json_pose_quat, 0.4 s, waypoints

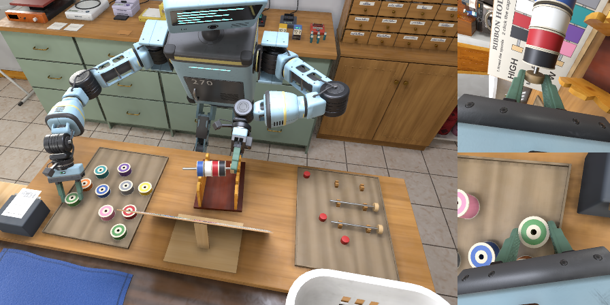R 683 -420 36, 48 16 -86, 34 -94 1, 49. L 581 168 205, 92 -2 -40, -40 -8 -91, 30. Base. Camera 1209 262 955, -67 -12 -73, -17 98 0
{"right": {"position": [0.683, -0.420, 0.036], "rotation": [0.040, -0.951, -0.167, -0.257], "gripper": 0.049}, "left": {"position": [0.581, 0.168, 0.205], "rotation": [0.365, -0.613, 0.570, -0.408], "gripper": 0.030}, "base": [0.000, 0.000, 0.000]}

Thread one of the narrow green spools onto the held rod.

{"right": {"position": [0.673, -0.372, 0.093], "rotation": [0.138, -0.963, -0.092, -0.214], "gripper": 0.040}, "left": {"position": [0.580, 0.168, 0.206], "rotation": [0.365, -0.613, 0.569, -0.409], "gripper": 0.000}}
